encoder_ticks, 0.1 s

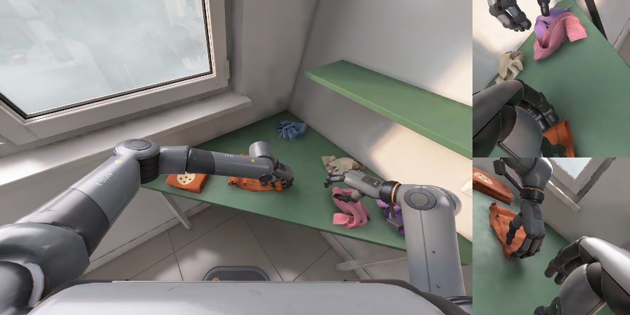R joints -26 23 27 137 69 -77 -37, 390 -350 903, 20 15 -97, 79 55 25, 42, tips 17 18 123, 26 76 125, 6 76 125, -15 76 121. L joints 69 20 -88 89 70 -37 0, 467 -185 806, 1 1 -100, -7 100 1, 28, tips 17 -24 123, 26 -69 124, 6 -69 124, -15 -69 121. Torso joints 657. Base. Head 0 50. Camera 127 0 1407, 64 0 -77, 0 -100 0
1755,2305,2355,3603,2833,1171,1624,42,17,18,123,26,76,125,6,76,125,-15,76,121,2834,2273,1044,3057,2847,1632,2043,28,17,-24,123,26,-69,124,6,-69,124,-15,-69,121,657,0,0,2048,2049,2622

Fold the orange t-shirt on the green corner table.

1755,2305,2355,3603,2833,1170,1624,42,17,17,123,26,76,125,6,76,124,-15,76,121,2831,2271,1041,3054,2843,1635,2044,28,16,-25,124,25,-69,124,6,-69,124,-15,-69,121,657,0,0,2048,2049,2622
